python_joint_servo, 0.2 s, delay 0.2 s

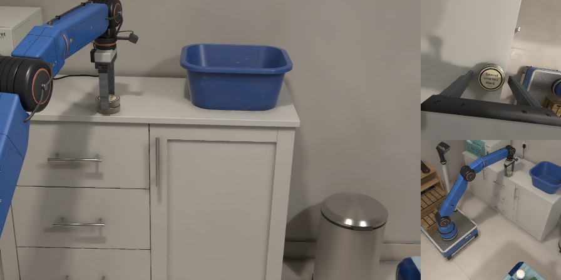R joints -76 36 50 0 94 76, 479 764 37, 0 0 -100, 0 -100 0, 104. Camera 774 -945 640, 2 92 -39, 100 0 3
arm.servo_j([-1.326, 0.630, 0.875, 0.001, 1.633, 1.326])
arm.gripper.move(0.104)

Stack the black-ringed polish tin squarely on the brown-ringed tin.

arm.servo_j([-1.324, 0.634, 0.825, 0.001, 1.678, 1.324])
